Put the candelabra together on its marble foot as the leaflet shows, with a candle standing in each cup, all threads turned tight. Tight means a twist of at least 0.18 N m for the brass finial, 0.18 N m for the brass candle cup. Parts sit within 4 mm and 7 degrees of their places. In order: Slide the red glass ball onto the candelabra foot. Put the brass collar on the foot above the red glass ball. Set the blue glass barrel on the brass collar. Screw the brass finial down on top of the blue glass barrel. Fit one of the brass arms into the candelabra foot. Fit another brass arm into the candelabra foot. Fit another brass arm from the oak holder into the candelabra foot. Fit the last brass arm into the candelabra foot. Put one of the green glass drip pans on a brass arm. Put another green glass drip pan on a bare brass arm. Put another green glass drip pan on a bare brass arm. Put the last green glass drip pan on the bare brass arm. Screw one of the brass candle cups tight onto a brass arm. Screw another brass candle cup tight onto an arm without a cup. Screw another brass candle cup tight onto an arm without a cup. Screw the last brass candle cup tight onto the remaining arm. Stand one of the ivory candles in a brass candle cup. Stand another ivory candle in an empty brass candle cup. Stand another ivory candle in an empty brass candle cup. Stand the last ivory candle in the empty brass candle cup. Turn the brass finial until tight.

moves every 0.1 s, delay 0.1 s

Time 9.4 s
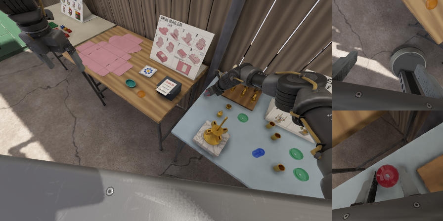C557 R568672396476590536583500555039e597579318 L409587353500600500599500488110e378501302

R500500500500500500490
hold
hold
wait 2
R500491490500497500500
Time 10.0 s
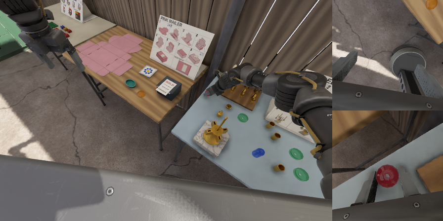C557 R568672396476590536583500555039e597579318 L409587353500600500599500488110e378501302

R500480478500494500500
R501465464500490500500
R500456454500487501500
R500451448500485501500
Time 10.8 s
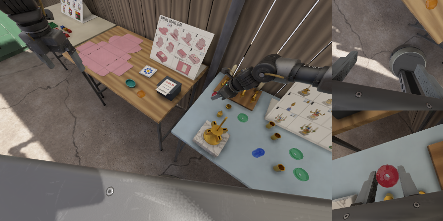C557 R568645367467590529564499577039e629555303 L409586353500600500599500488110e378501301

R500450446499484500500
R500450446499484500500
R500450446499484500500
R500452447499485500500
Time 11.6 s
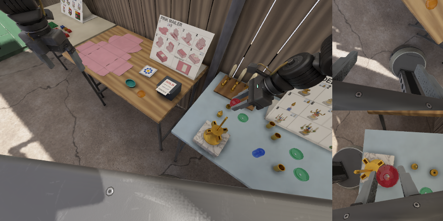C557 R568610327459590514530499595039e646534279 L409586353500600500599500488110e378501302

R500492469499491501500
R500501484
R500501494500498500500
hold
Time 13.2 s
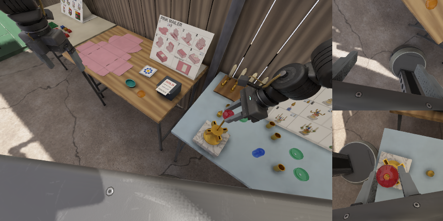C557 R558614318458590509520500598039e642536287 L409586353500600500599500488110e377501302

hold
hold
hold
R500512500
R500526500
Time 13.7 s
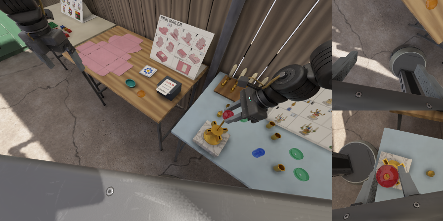C557 R558614318458590509520500598039e642537287 L409586353500600500599500488110e378501302

R500535500
R500535500
R500534500
R500534500
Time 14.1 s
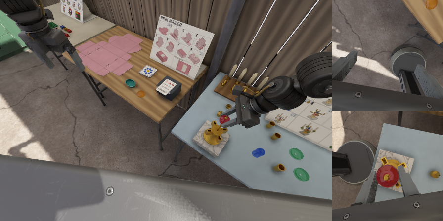C557 R558627318458590509520500598039e641547289 L409586353500600500599500488110e377501301

R500534500e496521505
R500533500e497520503
R500525500e497516503
R500515500e499510501
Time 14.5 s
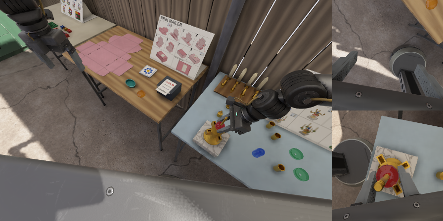C557 R558640318458590509520500598039e640555291 L409586353500600500599500488110e378501302

R500506500
hold
hold
hold
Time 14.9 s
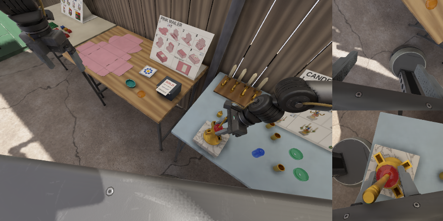C557 R558643318458590509520500598039e640556291 L409587353500600500599500488110e378501302

R500500500500500500512
hold
hold
hold
R500499500
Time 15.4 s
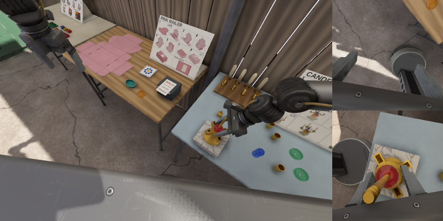C557 R558643318458590509520500598051e640556291 L409587353500600500599500488110e378501302

R500492500
R502484499
R515476494499498497500
R531474492498496494497
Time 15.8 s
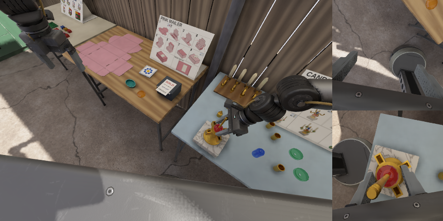C557 R559640318458590509520500598051e642552289 L409587353500600500599500488110e378501302

R545481505498494491500
R551494523498494490500
R546511542498494489500e489490514
R537523552498494488500
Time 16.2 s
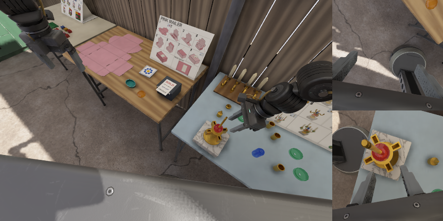C557 R575634322468595504513500599048e644546287 L409587353500600500599500488110e377501302

R529531558499493488500
R524533558499493488500
R523534559500494488500
R523534558500494488500
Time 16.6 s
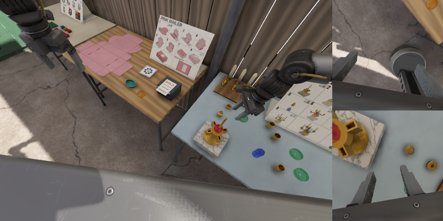C557 R586645343482598500504501600048e630549302 L409587353500600500599500488110e378501301

R522534556501494489500
R520532554501494489500
R516526544501495491500
R511518532501496493500
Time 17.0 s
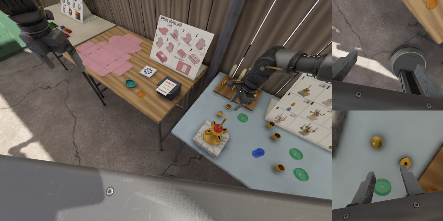C557 R594657364495600499497501600048e612556315 L409587353500600500599500488110e377501301

R506510517
hold
hold
hold
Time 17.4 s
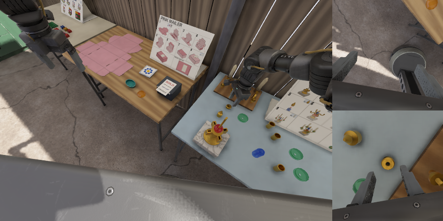C557 R597661370500600499494501600048e607559318 L409587353500600500599500488110e378501302

hold
R500511500
R500522500
R500531500
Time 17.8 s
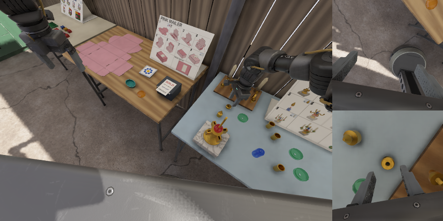C557 R597663370500600500494500600048e606562318 L409587353500600500599500488110e378501302

R500530501
R500523500
R500516500501500500460
R500507500501500500460
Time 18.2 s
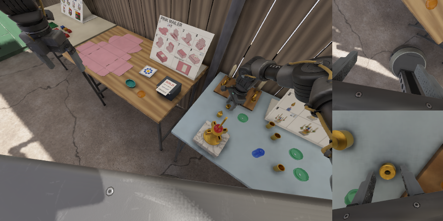C557 R597673370500600500494500600048e602569318 L409587353500600500599500488110e378501301

R500503499500500500460
R500500500500500500467
hold
hold
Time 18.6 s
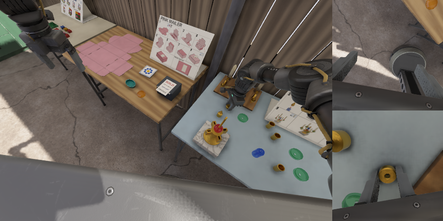C557 R597675370500600500494500600031e602570318 L409587353500600500599500488110e378501302

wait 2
R495489493
R490477484
R484461474
R480452465
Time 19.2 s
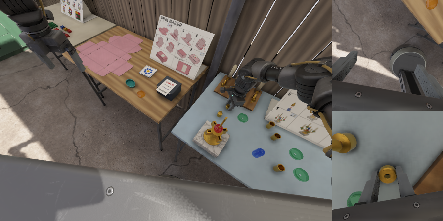C557 R594669366500600500494500600031e609562316 L409587353500600500599500488110e378501301

R476445462e530454486
R475443460
R476444460
R476445461
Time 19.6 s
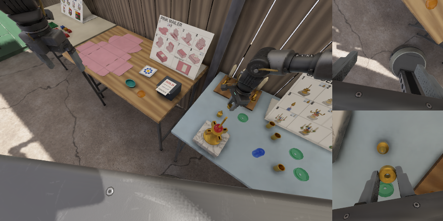C557 R585648352500600501494499600031e619545310 L409586353500600500599500488110e378501302

R476445461
R476445461
R476445460
R475446460e499459489
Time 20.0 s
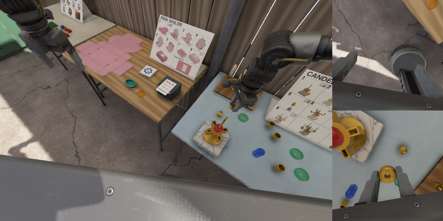C557 R576628338500600501494499600031e623532305 L409586353500600500599500488110e378501301

R475448460e491450489
R476453461e488453489
R480470467e490468493
R485488476
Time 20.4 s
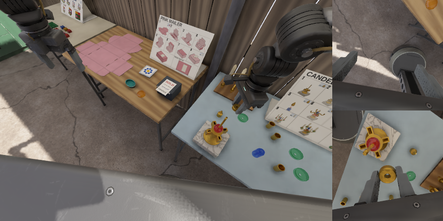C557 R568609323500600501494499600031e620516302 L409587353500600500599500488110e378501302

R492499487
R497501495
hold
hold
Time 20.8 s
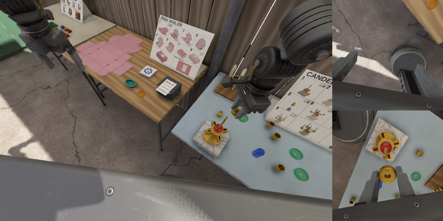C557 R565608318500600500494500600031e619515302 L409587353500600500599500488110e378501301

hold
hold
R491507500
R483515499
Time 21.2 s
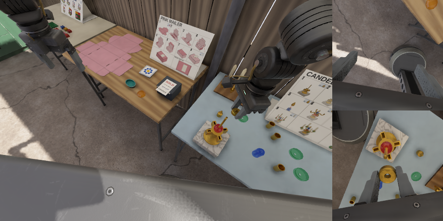C557 R565608318500600500494500600031e618516303 L409587353500600500599500488110e378501302

R484518499
R491515500
R497512500
R500510499
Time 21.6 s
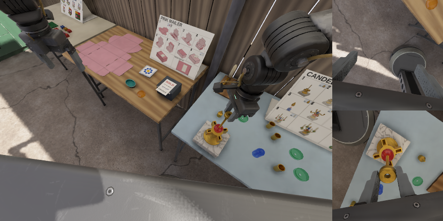C557 R560614318500600500494500600031e614520307 L409587353500600500599500488110e378501301

R501506499
hold
hold
hold
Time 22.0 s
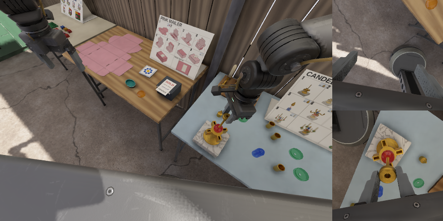C557 R559617318500600500494500600031e614521308 L409587353500600500599500488110e377501302

hold
R501511499
R500523500
R500532500
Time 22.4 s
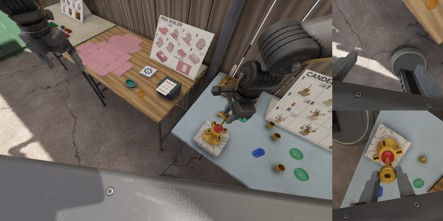C557 R560619318500600500494500600031e614524310 L409586353500600500599500488110e378501302

R500533500e495525510
R500532500e495523509
R500529499
R500522499
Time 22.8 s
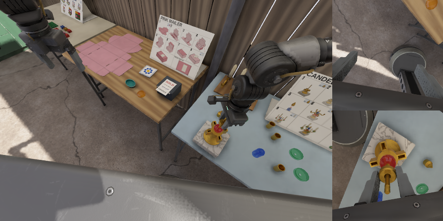C557 R559632318500600500494500600031e612534313 L409587353500600500599500488110e378501301

R500514499
R500506500
hold
hold
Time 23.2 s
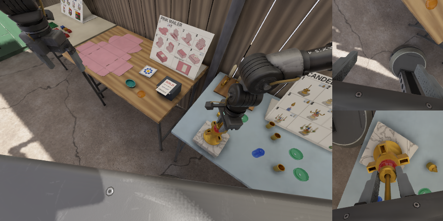C557 R559637318500600500494500600031e612537314 L409587353500600500599500488110e378501302

R500500500500500500513
hold
hold
hold
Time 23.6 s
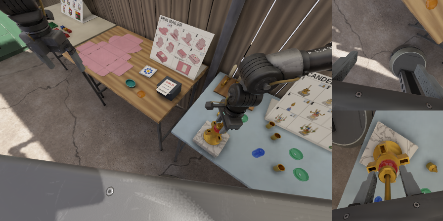C557 R559637318500600500494500600044e612537314 L409587353500600500599500488110e378501302

R500496500
R500489500
R506479498
R515470494
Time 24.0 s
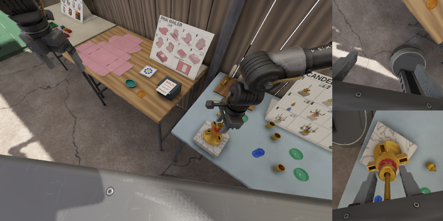C557 R560633317500600500494500600044e613534313 L409587353500600500599500488110e378501301

R531476488500500500508
R547495482
R558517477e551514461
R560529477
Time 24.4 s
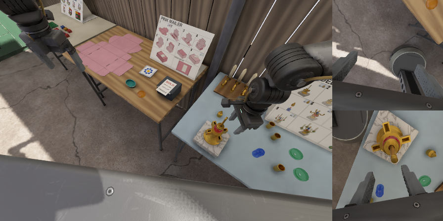C557 R576630312500600500494500600052e629532301 L409587353500600500599500488110e378501302

R558534478
R555536479
R555537478e541538447
R553535479e536535445
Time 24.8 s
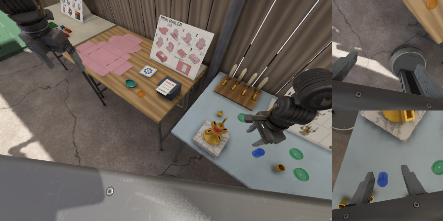C557 R597643304499600500494500600052e646544282 L409586353500600500599500488110e378501301

R547530482e527526452
R535522487e518517464
R521514492e509510478
R509506496e504505489
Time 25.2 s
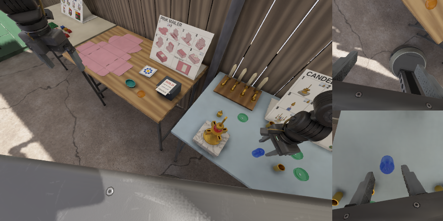C557 R611652298500600500494500600052e654553268 L409586353500600500599500488110e377501302

Re501502498
hold
hold
R500512501
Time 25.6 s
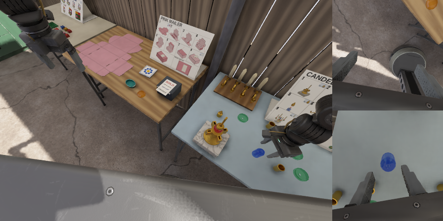C557 R612653298500600500494500600052e654553266 L409587353500600500599500488110e378501302

R500523501
R500531500
R500529500
R500523500
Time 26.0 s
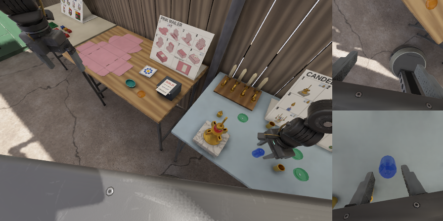C557 R612663298500600500494500600052e653558269 L409587353500600500599500488110e378501302

R500516500500500500460
R499508500501500500460
R499503500501500500460
R500500500500500500460
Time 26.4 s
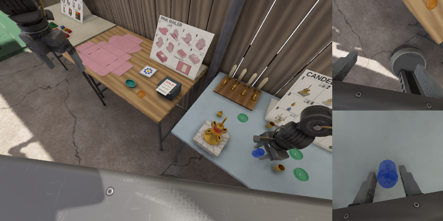C557 R612667298500600500494500600035e653561270 L409587353500600500599500488110e378501302

R500499500500500500490
R500500500500500500490
R500500500500500500490
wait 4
R493489503
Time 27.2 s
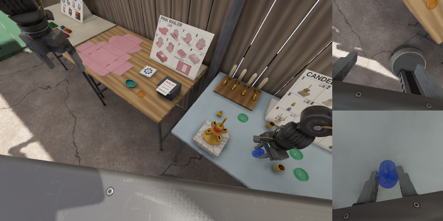C557 R612667298500600500494500600035e653561270 L409587353500600500599500488110e378501302

R486478506
R475462511
R469452513e488473527
R464445515e483466532
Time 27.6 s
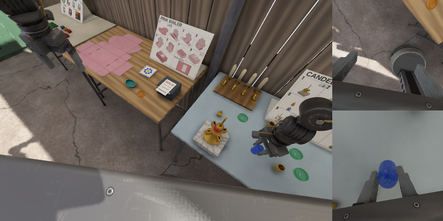C557 R604655301500600500494500600035e650555276 L409587353500600500599500488110e377501302

R464444515
R464445515
R465445515
R465446515e472454526
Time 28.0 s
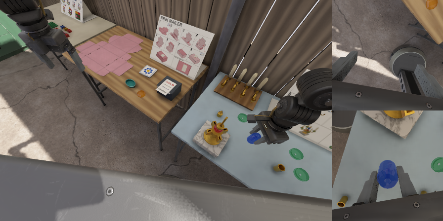C557 R591633307500600500494500600035e642541287 L409586353500600500599500488110e378501301

R464445516e467446523
R463445516e466444518
R463446516500500500500e466451514
R463449515e468458511
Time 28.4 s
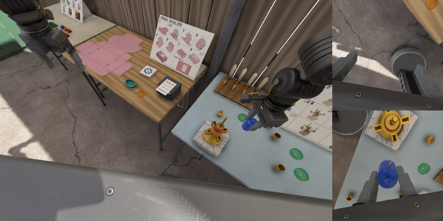C557 R577613313500600500494500600035e630521295 L409586353500600500599500488110e378501301

R465454515e469464509
R471472512
R479488509
R489499505
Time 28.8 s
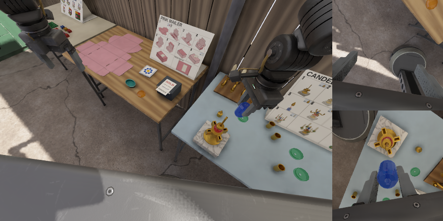C557 R566601318501600500494500600035e620511299 L409586353500600500599500488110e378501302

hold
hold
hold
hold
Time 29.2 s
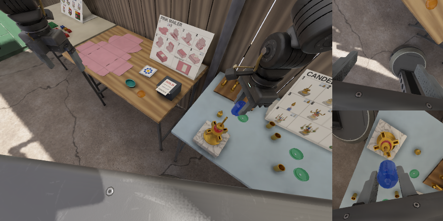C557 R564601318500600500494500600035e619511299 L409586353500600500599500488110e377501302

R491507499
R483514498
R484518498
R491515499
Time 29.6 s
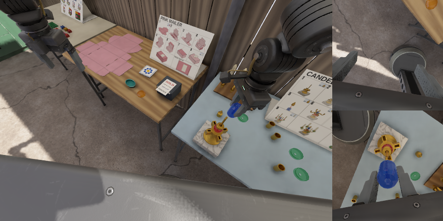C557 R560605318500600500494500600035e615513304 L409586353500600500599500488110e378501301

R498512500
R500510499
hold
hold
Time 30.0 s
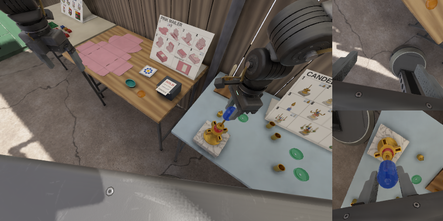C557 R559609318500600500494500600035e614517306 L409586353500600500599500488110e377501302

hold
hold
hold
R501514500
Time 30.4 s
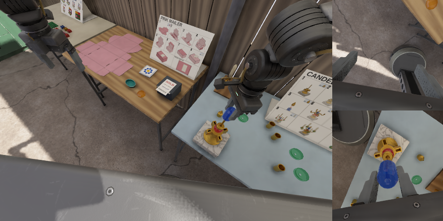C557 R559609318500600500494500600035e614516306 L409586353500600500599500488110e378501301

R501528500
R500538500e495527514
R500536500e495525512
R500527500
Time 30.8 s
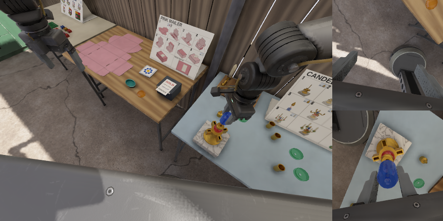C557 R559621318500600500494500600035e613525310 L409586353500600500599500488110e378501301

R500516499
R500506499
hold
hold
